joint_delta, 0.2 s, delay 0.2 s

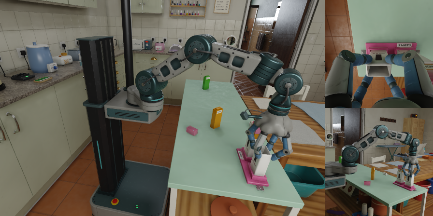R joints 51 -31 45 65 -1 69 -67, 627 -299 121, 0 0 -100, 68 73 0, 49, tips 0 -34 155, 34 0 156, 0 34 156, -34 0 156. Torso joints 580. Base. Camera 363 -879 534, -17 88 -44, 98 21 3

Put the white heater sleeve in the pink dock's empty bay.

R504495504506499488502495t500499500i501500500m500501500r499500500 B500500500
